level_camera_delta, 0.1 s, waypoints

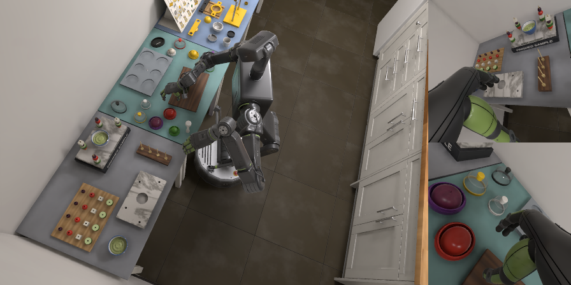R -79 1508 964, 0 100 -1, -100 0 4, 67, tips 15 5 124, 24 87 126, 7 88 126, -10 40 66, -21 39 59. L 72 1207 531, 0 100 1, 98 0 17, 96, tips 15 12 123, 21 -106 124, 4 -106 125, -13 -107 122, -28 -104 102. Base. Camera 1593, 11 91 41, 99 -12 0

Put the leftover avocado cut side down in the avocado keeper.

R555498585501532499501t500500500i500500500m500500500r500500500l500500500 L500500500499500500500 B500499500
